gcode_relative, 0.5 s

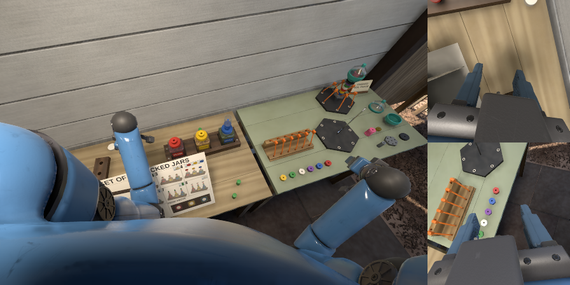R 447 -428 317, 58 -34 -74, -52 -86 -1, 68. L 357 466 222, -1 37 -93, 100 4 0, 50. Base. Camera 95 16 887, 49 12 -86, 24 -97 0

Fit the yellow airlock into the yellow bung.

T1 G91 G1 X0.0 Y0.0 Z0.0 A0.0 B0.0 C0.0 S68.3
T2 G91 G1 X-105.3 Y80.3 Z-24.9 A0.9 B0.0 C33.7 S50.4
